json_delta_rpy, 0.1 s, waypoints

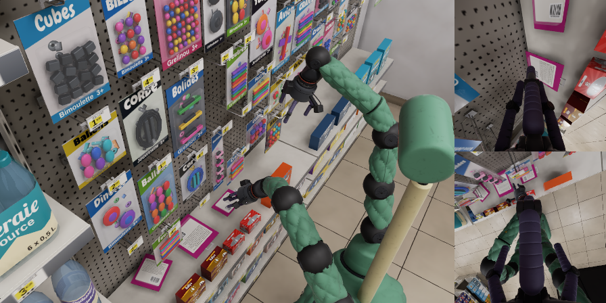R 450 -206 694, 26 4 -97, 18 -98 0, 102. L 638 -94 180, 69 22 -69, -61 -34 -72, 28. Camera -15 834 1557, 42 -59 -69, -81 -58 0

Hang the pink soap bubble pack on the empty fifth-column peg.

{"right": {"position": {"x": -0.1, "y": 0.7, "z": -0.2}, "rotation": {"roll": -0.1, "pitch": 0.1, "yaw": -0.3}}, "left": {"position": {"x": 50.3, "y": -48.7, "z": -62.2}, "rotation": {"roll": 5.1, "pitch": -5.9, "yaw": -13.1}, "grip": 0.28}}
